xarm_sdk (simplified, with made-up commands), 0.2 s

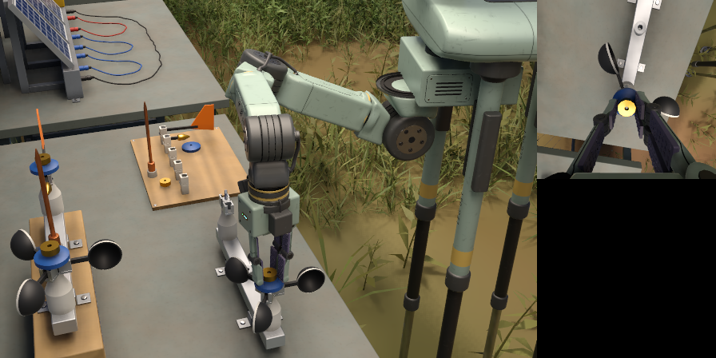R 544 431 152, 1 0 -100, -90 -44 -1, 27. Base. Camera 587 1330 859, -4 -86 -51, -100 5 -1
arm.set_servo_cartesian([543.6, 430.9, 152.2, -179.7, -0.3, -63.8])
arm.set_gripper_position(194)
base.move(0.0, 0.0, 0.0)

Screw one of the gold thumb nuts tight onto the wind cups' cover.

arm.set_servo_cartesian([543.1, 431.9, 151.1, -179.7, -0.2, -64.0])
arm.set_gripper_position(255)
base.move(0.0, 0.1, 0.0)
